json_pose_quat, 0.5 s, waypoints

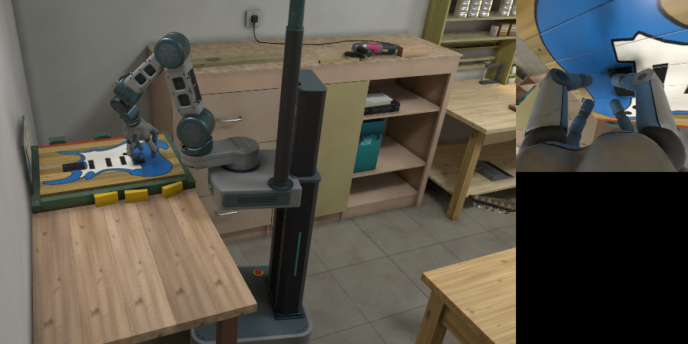R 402 -156 914, -23 -34 -91, 67 -73 10, 50, tips 0 -35 157, 35 0 158, 0 35 157, -35 0 157. Base. Camera 286 1529 1770, -17 -86 -49, -99 16 6
{"arm": {"position": [0.402, -0.156, 0.914], "rotation": [0.121, 0.915, 0.344, -0.171], "gripper": 0.050, "thumb": [0.000, -0.035, 0.157], "index": [0.035, 0.000, 0.158], "middle": [0.000, 0.035, 0.157], "ring": [-0.035, 0.000, 0.157]}, "base": [0.000, 0.000, 0.000]}

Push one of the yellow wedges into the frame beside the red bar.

{"arm": {"position": [0.380, -0.110, 0.907], "rotation": [0.072, 0.748, 0.612, -0.246], "gripper": 0.051, "index": [0.035, 0.000, 0.157], "middle": [0.000, 0.034, 0.157]}}
